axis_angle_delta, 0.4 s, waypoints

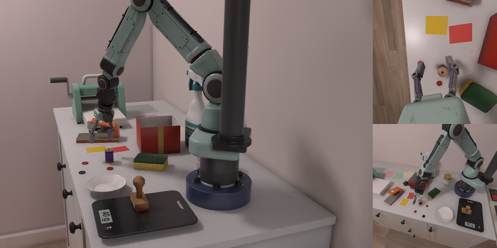R 399 -149 77, 27 -23 -93, -65 -76 0, 49. Camera -141 933 469, 23 -93 -28, -97 -24 1

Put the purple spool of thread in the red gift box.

position: -3.3 1.4 -3.0; rotation: 0.49 0.30 -0.82 1.2
